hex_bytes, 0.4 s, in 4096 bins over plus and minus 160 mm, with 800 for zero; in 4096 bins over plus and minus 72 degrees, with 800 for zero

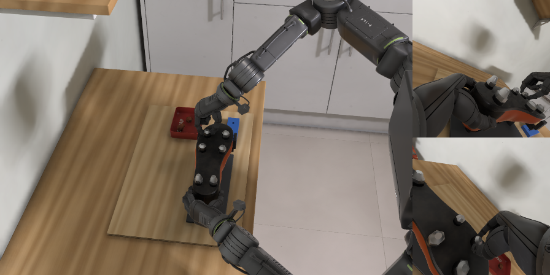R 0 968 1063, 0 100 -1, -100 0 1, 6, tips 13 26 104, 13 52 105, 6 36 61, -8 34 54, -18 33 49. L -1 1011 883, 14 26 96, 99 0 -15, 59, tips 13 -5 105, 17 -77 106, 3 -76 106, -11 -75 102, -23 -73 92. Base. Camera 1118, 0 68 73, 100 0 0

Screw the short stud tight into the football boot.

80A7FE8017FF7F39D6FFF80D86F7C781B7A27C88018027E38018007EF8068007E5800800800800800800733800800800800800800800800800800800800800800800800800800
